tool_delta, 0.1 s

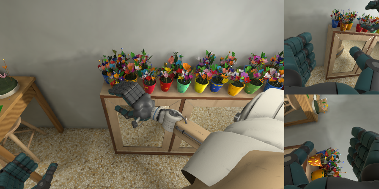R -108 531 514, -88 1 48, 8 -98 17, 97, tips 0 -63 181, 43 60 184, 14 60 184, -14 60 184, -43 60 184. L -408 630 238, 23 3 97, 96 -15 -22, 98, tips 0 63 181, 43 -60 184, 14 -60 184, -14 -60 184, -43 -60 184. Camera 1554, 0 70 72, 100 0 0

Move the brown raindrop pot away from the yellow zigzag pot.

R492470500499485513501t500499500 L500500500500500500501t500501500i500499500m500499500r500499500l500499500
